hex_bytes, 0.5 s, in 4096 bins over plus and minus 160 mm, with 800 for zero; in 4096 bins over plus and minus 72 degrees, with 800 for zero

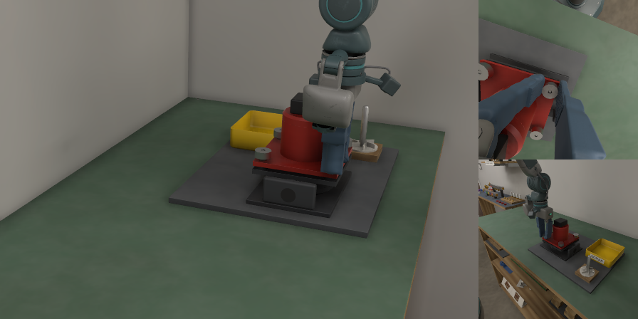R 159 401 1031, -1 100 -1, -30 -1 -95, 25. Camera 488, 1 36 93, 100 -4 0

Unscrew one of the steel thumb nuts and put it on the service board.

79282C8098077FDB658DB
